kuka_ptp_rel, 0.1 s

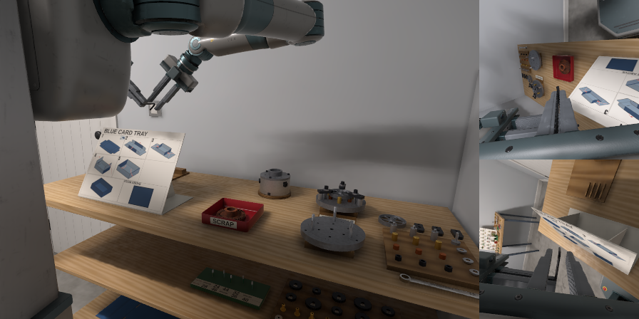R joints 96 32 -98 115 -78 39 78, 528 69 372, 0 71 -70, 0 -70 -71, 28. L joints 84 56 -81 130 105 -52 69, 465 79 377, -1 -71 -70, 0 70 -71, 5. Torso joints 899. Base. Camera -370 -477 390, 95 24 -21, 25 -97 1

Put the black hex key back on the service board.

R: PTP_REL {A1 0.38, A2 0.92, A3 0.57, A4 0.31, A5 1.11, A6 0.74, A7 -0.78}
L: PTP_REL {A1 0.02, A2 -0.01, A3 0.00, A4 0.03, A5 -0.04, A6 0.00, A7 0.06}
L: GRIP(0.0)
